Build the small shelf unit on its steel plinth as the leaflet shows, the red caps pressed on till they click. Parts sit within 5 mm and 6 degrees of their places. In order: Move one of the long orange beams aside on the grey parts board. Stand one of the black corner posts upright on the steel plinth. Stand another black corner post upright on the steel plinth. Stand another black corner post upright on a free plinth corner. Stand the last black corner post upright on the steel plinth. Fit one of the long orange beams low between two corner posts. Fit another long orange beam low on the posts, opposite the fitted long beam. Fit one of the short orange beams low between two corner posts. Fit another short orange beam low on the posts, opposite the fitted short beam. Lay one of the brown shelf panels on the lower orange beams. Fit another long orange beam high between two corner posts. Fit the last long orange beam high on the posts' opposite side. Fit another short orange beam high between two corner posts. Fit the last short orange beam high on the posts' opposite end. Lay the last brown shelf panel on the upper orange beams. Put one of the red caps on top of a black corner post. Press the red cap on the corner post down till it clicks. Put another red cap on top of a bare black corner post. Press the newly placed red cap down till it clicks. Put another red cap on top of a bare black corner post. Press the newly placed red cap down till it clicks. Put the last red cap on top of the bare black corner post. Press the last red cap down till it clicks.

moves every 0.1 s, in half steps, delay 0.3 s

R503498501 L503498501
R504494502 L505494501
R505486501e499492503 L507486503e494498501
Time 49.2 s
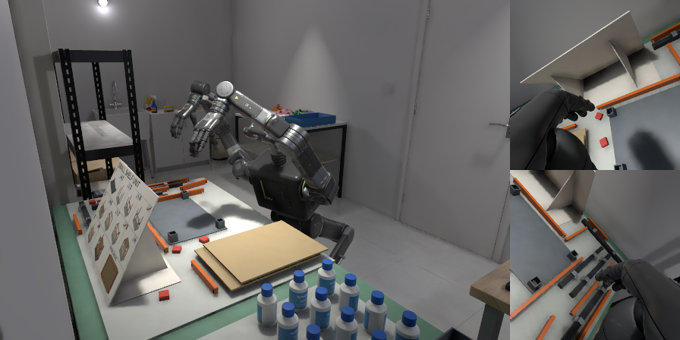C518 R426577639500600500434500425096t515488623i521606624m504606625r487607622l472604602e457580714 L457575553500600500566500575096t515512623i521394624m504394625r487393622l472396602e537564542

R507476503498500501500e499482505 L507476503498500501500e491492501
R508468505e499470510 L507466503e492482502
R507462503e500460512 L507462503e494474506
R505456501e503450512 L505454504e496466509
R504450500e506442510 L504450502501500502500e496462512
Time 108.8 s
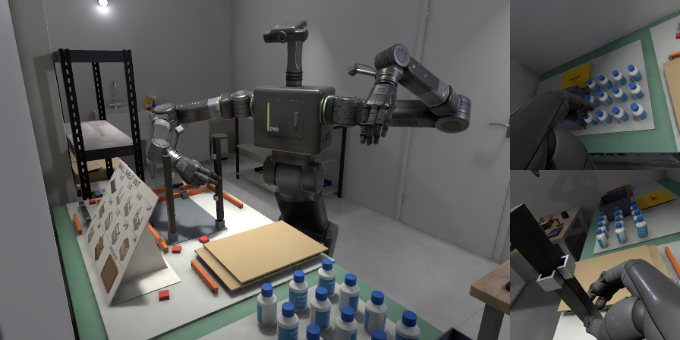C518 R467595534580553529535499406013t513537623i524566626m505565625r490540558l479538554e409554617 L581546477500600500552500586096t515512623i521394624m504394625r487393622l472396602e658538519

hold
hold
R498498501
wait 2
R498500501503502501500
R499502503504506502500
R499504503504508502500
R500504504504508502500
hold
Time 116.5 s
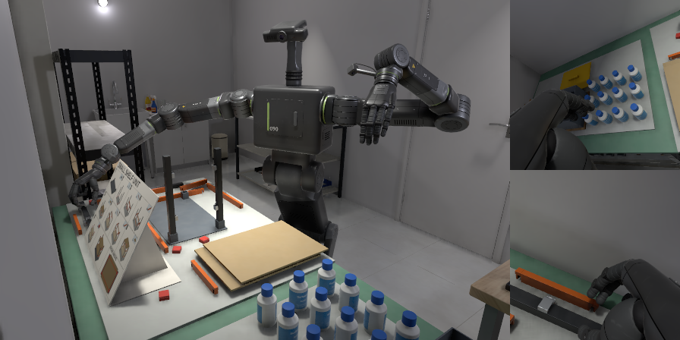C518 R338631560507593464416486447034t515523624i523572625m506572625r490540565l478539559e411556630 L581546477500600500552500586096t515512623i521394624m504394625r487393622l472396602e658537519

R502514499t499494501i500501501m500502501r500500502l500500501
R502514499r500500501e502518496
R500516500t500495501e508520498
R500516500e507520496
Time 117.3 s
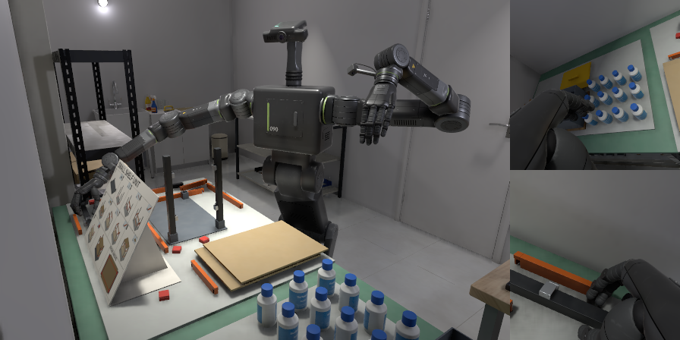C518 R337639560507593464416486447033t515523624i524571626m507570625r490540566l478539559e413564627 L581546477500600500552500586096t515512623i521394624m504394625r487393622l472396602e658538519

hold
Rt500503500i500497500m499498500
Rt500506500i500494500m500496500
Rm500496500
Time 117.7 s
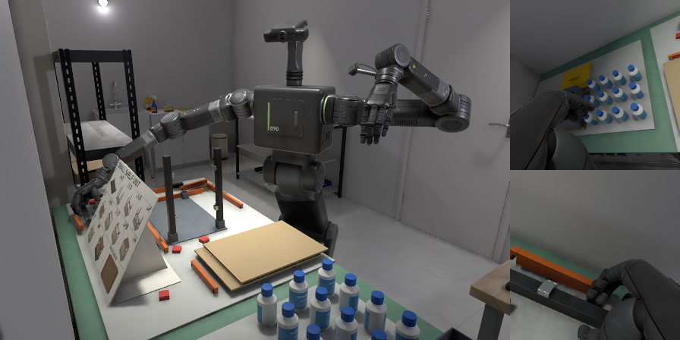C518 R337640560506593463416485448033t515523624i524571626m507571625r490540566l478539559e413566627 L581546478500600500552500586096t515512623i521394624m504394625r487393622l472396602e658537519

R504512495t500505500i500494500m500496500
Rt500504500m499496501
Rt500504500i500500499m500496500
Rt499504500m500495500
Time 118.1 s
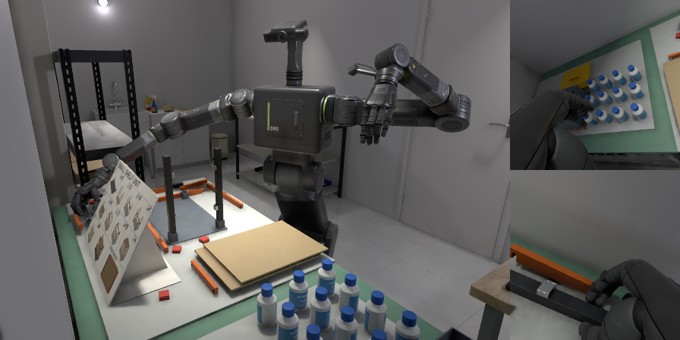C518 R337640560506593463416484448024t515527624i524566626m507568625r490540566l478539559e413566627 L581546478500600500552500586096t515512623i521394624m504394625r487393622l472396602e658537519

Rt499499500i500501500m500495500
Rt500503499i500497500m500498499
Rt500510497i499494499m500495498r500500498l501500498
Rt501518494i499491497m499492496r500500497
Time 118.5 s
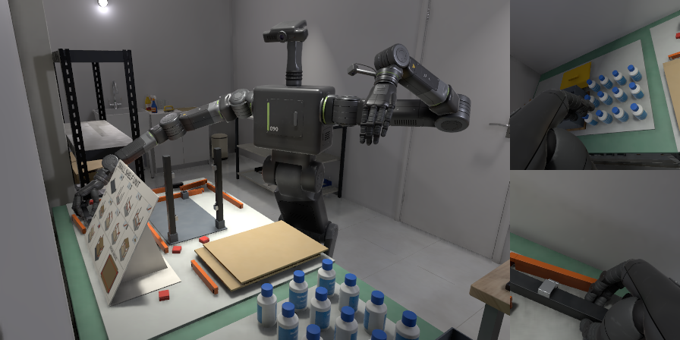C518 R338641560507593464416486447018t516531625i524565625m506564625r490540566l478539559e413566626 L581546477500600500552500586096t515512623i521394624m504394625r487393622l472396602e658537519

Rt501520493i499491497m499491496r500500497l501500497
Ri499491497m499491496r500500497
R500498500t501513496i499493498m500493497r500500497l501500498
Rr500500497l501501498
Rr500500497l500500498
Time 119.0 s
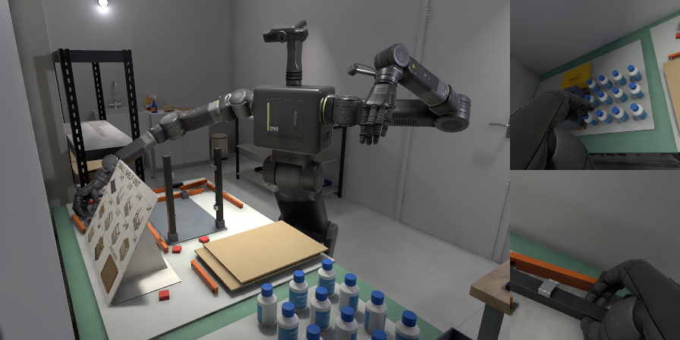C518 R338641559507593464416486447015t516533624i524563625m506563625r490540563l479539557e413566626 L581546477500600500552500586096t515512623i521394624m504394625r487393622l472396602e658537519

Ri499494498l500500498
Rr500501497l500500498
hold
hold
Rl501499501
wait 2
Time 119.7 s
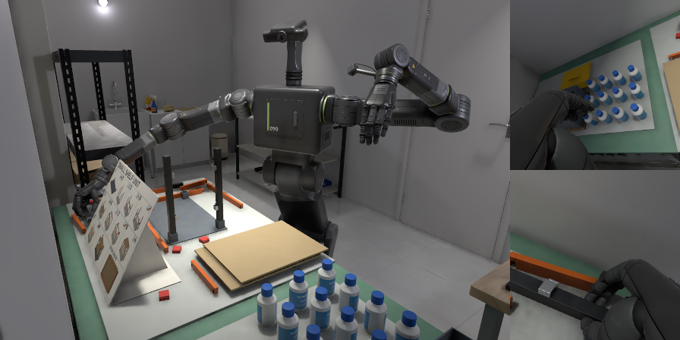C518 R338641559507593464416486447015t516533624i524563625m506563625r490541557l479540552e413566626 L581546477500600500552500586096t515512623i521394624m504394625r487393622l472396602e658537519

Rl501499501
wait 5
R500490500
R500480500
R500464500
R502452499
R500444500
R502444499
